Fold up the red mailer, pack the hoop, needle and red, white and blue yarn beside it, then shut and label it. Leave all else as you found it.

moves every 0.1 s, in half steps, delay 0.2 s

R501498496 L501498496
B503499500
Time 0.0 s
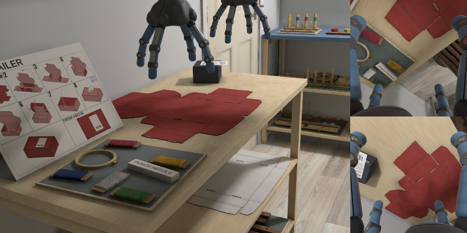C520 R557568657500600500451500413195t500390679i609500679m500609679r391500679e661505643 L496567541500600500550500587196t500610679i610500679m500390679r390500679e600503539

B510495499
B519491498
B528487498
B535484498
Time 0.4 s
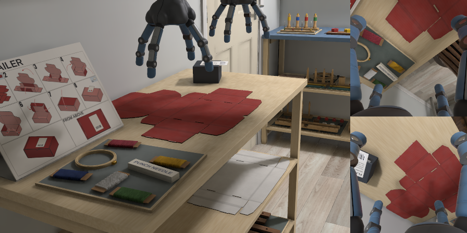C520 R556567659500600500450500413195t500390679i609500679m500609679r391500679e660505645 L495567544500600500550500587196t500610679i610500679m500390679r390500679e599503541

L498502502 B538482497
B538482497
B535484497
R506492491 B530486498
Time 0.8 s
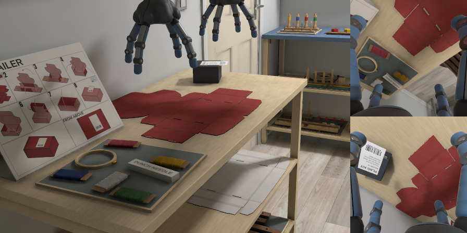C520 R547568675500600500450500414195t500390679i609500679m500609679r391500679e651504658 L484568561500600500550500586196t500610679i610500679m500390679r390500679e590503555

B523489498
B515493499
hold
hold
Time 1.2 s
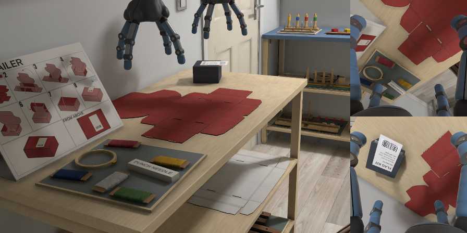C520 R540568687500600500449500414195t500390679i609500679m500609679r391500679e645505670 L477567572500600500551500586196t500610679i610500679m500390679r390500679e582503567

hold
hold
hold
hold
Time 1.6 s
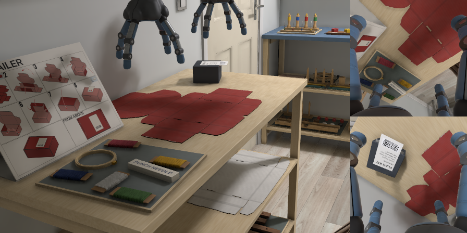C520 R540567686500600500449500414195t500390679i609500679m500609679r391500679e644505671 L477567572500600500551500586196t500610679i610500679m500390679r390500679e581503569

hold
hold
hold
hold
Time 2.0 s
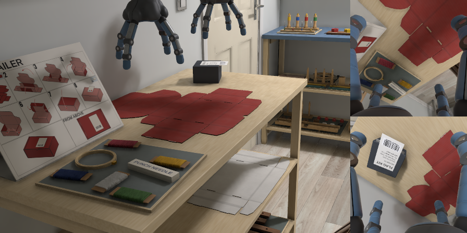C520 R540568687500600500449500414195t500390679i609500679m500609679r391500679e643504671 L477568573500600500551500586196t500610679i610500679m500390679r390500679e581503569

R506496493500498502500t500503500i497500500m500497500r503500500 L506500493507510504500t500497500i497500500m500503500r504500500
R509494488499496504500t500509500i491500500m500491500r509500500 L510504490515522505500t500491500i491500500m500509500r509500500
R516490483499494506500t500512500i488500500m500488500r512500500 L517508487523532509500t500488500i488500500m500512500r512500500
R521488478498492508500t500510500i489500500m500489500r511500500 L519512486529542510500t500490500i489500500m500511500r511500500
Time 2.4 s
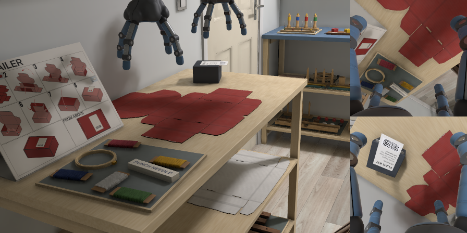C520 R541567686499600499450499413195t500392679i607500679m500607679r393500679e644505671 L477568572499600504556498583196t500608679i608500679m500392679r393500679e582504568

R526488473498490510500t500507500i489500500m500489500r511500500 L521516488536556514500t500493500i489500500m500511500r511500500
R529486469498488512500t500505500i489500500m500489500r511500500 L521522488544566515500t500495500i489500500m500511500r511500500
R534486466495486513500t500505500i489500500m500489500r511500500 L521528486550572517500t500495500i489500500m500511500r511500500
R536486465495486515500t500506500i489500500m500489500r511500500 L523530488554578517500t500494500i489500500m500511500r511500500
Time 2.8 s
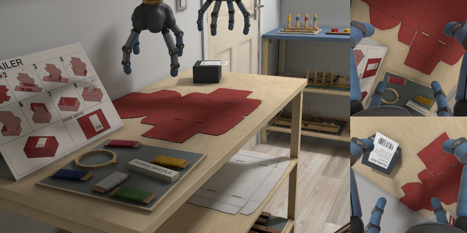C520 R545565681492600498456495410167t500405679i592500679m500592679r408500679e652508668 L481571571495596528583488555168t500595679i593500679m500407679r408500679e588513559

R536488463494484517500t500508500i489500500m500489500r511500500 L521530488556580518500t500492500i489500500m500511500r511500500
R534488464493484515500t500508500i489500500m500489500r511500500 L520528490556578518500t500492500i489500500m500511500r511500500e438532434
R529488469493486513500t500509500i489500500m500489500r511500500 L516522491544562513500t500491500i488500500m500512500r512500500e440518453
R523492476496490509500t500509500i489500500m500489500r511500500 L510516492533546509500t500491500i488500500m500512500r512500500
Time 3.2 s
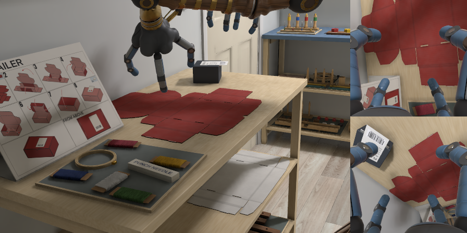C520 R553562674480598493468487406145t500414679i579500679m500579679r421500679e666514661 L487577571511578561599492493146t500586679i579500679m500421679r421500679e584524543

R523494480496492507500t500509500i488500500m500488500r512500500 L508510493529538508500t500491500i488500500m500512500r512500500e453508461
R520492482496490507500t500509500i488500500m500488500r512500500 L508508493525532507500t500491500i488500500m500512500r512500500e461518443
R520492482496490507500t500509500i488500500m500488500r512500500 L508508493519528506500t500491500i488500500m500512500r512500500e469520434
R518494481496492507500t500511500i487500500m500487500r513500500 L506508493515522505500t500489500i488500500m500512500r512500500e472516439
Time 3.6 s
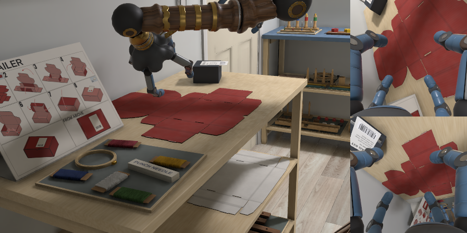C520 R557561669474596489476482404124t500424679i567500679m500567679r433500679e675516655 L489579570528564571592504460123t500576679i567500679m500433679r434500679e573527533

R516496483496492509500t500512500i487500500m500487500r513500500 L503504495515520505500t500488500i487500500m500513500r513500500e472510447
R517496485496492509500t500512500i487500500m500487500r513500500 L503504496517520506500t500488500i487500500m500513500r513500500e469508451
R518496483496492507500t500513500i488500500m500488500r512500500 L503504496515520505500t500487500i488500500m500512500r512500500e468504457
R518496483498492508500t500513499i494500499m500494499r506500499 L503504495513518505500t500487500i494500500m500506500r506500500e469500463
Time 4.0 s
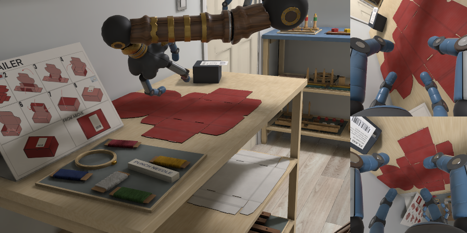C520 R561559665467593484485478403091t500439679i550500679m500550679r450500679e682517651 L491580570541555572580515442092t500561679i550500679m500450679r450500679e566531519

R518496483498490510500t500513499i495500499m500495499r505500499e528494494 L501502494513518505500t500487500i495500500m500505500r504500500e470498467
R518494483496490509500t500502499i496500499m500496499r504500499e530488502 L501502494513518505500t500498499i497500499m500503499r503500499e468498469
R520494484496490507500t500508497i483500494m500483494r517500494e529484506 L501502496513518505500t500490496i483500494m500517494r517500494e467494471
R520496484496492507500t500503500i499500500m500499500r501500500e529482508 L501500496513518505500t500495500i499500500m500501500r501500500e465492472
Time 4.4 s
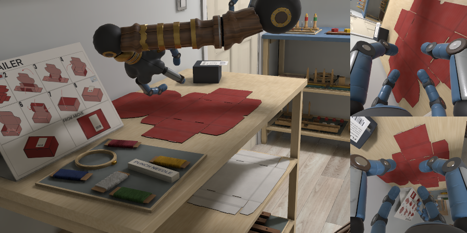C520 R565559662462590480494476403066t500455679i541500679m500541679r459500679e689517648 L492581569551550570570525433066t500545679i541500679m500459679r459500679e560531510

R520496484496492507500t500502501i504500501m500504501r496500501e529480510 L501500494513518505500t500492498i491500497m500509497r509500497e463490474
R518496481495490505500t500501502i508500503m500508503r492500503e526480512 L501502494513520505500t500503502i508500503m500492503r492500503e460488475
R520498484495490503500t500503499i496500499m500496499r504500499e521478515 L501502496515520505500t500501501i503500501m500497501r497500501e456484476
R520502484494492499500t500513495i480500492m500480492r520500492e513474525 L501500496517524506500i507500502m500493502r493500502e448478477
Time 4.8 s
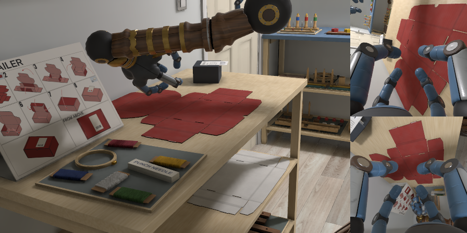C520 R568558658459588475502474404060t500458678i538500678m500538678r462500678e696513649 L492582569559545567558534426051t500538677i533500677m500467677r467500677e552530504

R522504484491492492500t500503499i497500499m500497499r503500499e504470538 L499498494519528508500e437472479
R522504484490490490500t500498502i508500503m500508503r492500503e495470542 L500500492519530508500e434466484
R521504486490490488500e493468543 L497496487524530511500e432462484
R524506485490490488500t500497502e493464545 L486484470535532520500e434462472
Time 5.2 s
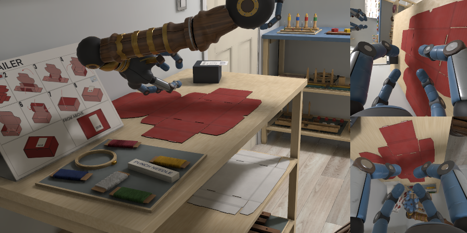C520 R573559655463587468507468405044t500465676i529500675m500529675r471500675e701507654 L493582568570539560540547422060t500540679i539500679m500461679r461500679e541526499

R526506481490488488500e490472539 L478474457544532526500e436460462
R526506481489488483500 L468462448546528526500e436456456
R520510484488488479500 L450442436546522526500e434450443
R513516486486488477500 L434424427546516526500e432444433
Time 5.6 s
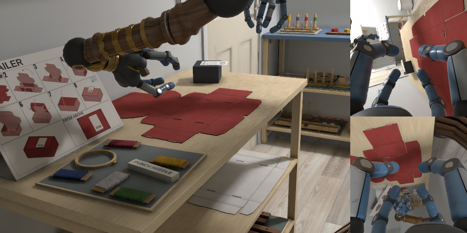C520 R579561652475588459512460409059t500460679i539500679m500539679r461500679e700500662 L489578561578535552513573432060t500540679i539500679m500461679r461500679e528518492

R509518488487488475500 L425416421548516524500e425426437
R509518488487488473500 L425412419552518527500e422414445
R503516484487488475500 L437410419559520533500e434414443
R500514480488490479500 L457416422562522536500e449422440
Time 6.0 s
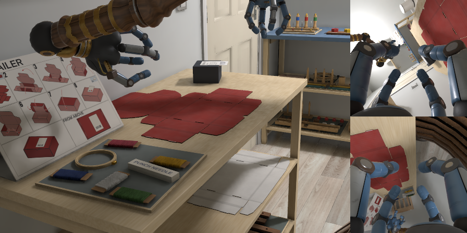C520 R582564648495586449511449414059t500460679i539500679m500539679r461500679e691498669 L474561545579531553488592463060t500540679i539500679m500461679r461500679e514506477

R496510479491494486500 L497450448537518530500e475452433
R492504480493498492500 L538490485502512519500e508482434
R490502480496500497500 L562510505485508513500e518498443
R490502481496500497500 L565512510481506512500e522504452
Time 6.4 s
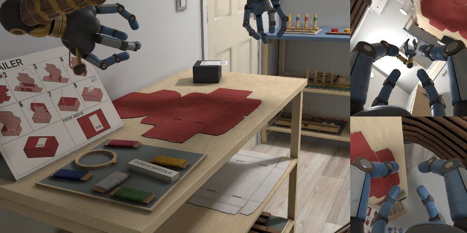C520 R582567644510580441508441420059t500460679i539500679m500539679r461500679e679498674 L468548532579533552462593498060t500540679i539500679m500461679r461500679e505491461

R484504478493498496500 L578520516479506514500e527514459
R478504471491498496500 L601536527474508517500e536524463
R474504466491500494500 L613544534472508519500e539526469
R475504464493500494500 L615544534474508517500e533524480
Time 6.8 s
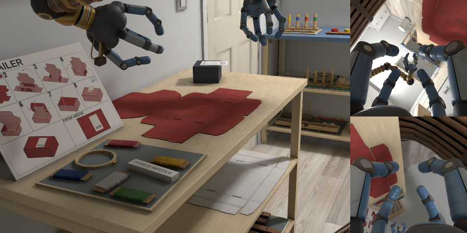C520 R578568639513577438507437423059t500460679i539500679m500539679r461500679e674500674 L484553534577549541452587486060t500540679i539500679m500461679r461500679e512493447

R476502468493500496500 L610540531476508515500e524520491
R479500473495500497500 L595534526481506514500e515514499
R482498478496500497500 L573528521483506511500
R487498483496500499500 L554520515488504508500
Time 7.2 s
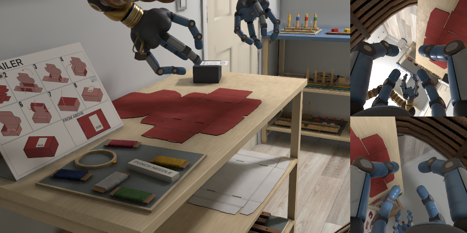C520 R572568632516573433505432427059t500460679i539500679m500539679r461500679e665503673 L509564540572565525440576474060t500540679i539500679m500461679r461500679e520498441

R492500490 L536512512493502505500
L518504504
R502498498500500500500
R502498498
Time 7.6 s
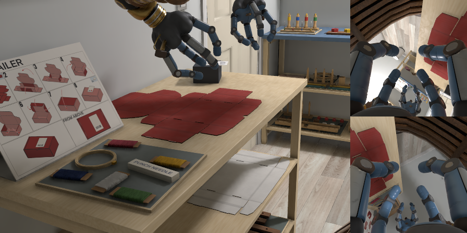C520 R570568629517571432504430429059t500460679i539500679m500539679r461500679e661504672 L519568543569570518436570469060t500540679i539500679m500461679r461500679e521500441

hold
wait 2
R504498499 L504498501500500502500
hold
hold
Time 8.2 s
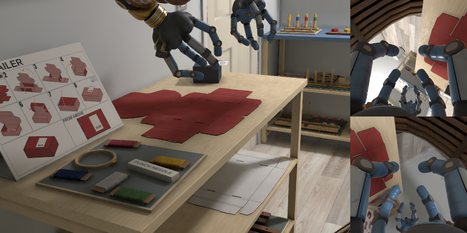C520 R570568629518571432504430429059t500460679i539500679m500539679r461500679e661504672 L519568543569570518436570469060t500540679i539500679m500461679r461500679e522500441

hold
R502500498 L500502498
R502508498e493510503 L500510498e495510505
R502524498e493524503 L502522498e495524505
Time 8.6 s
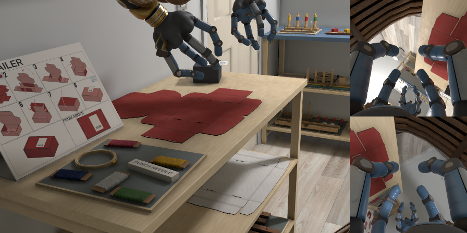C520 R570568629517571432504430429059t500460679i539500679m500539679r461500679e661504672 L519568543568571518435570469060t500540679i539500679m500461679r461500679e522500441

R500536498e494536501 L504536499e497536505
R500546500e492540498 L502546498e498542508
R502546500e494540499 L502546498e498542508
R502538498e496538501 L502538500e497540505
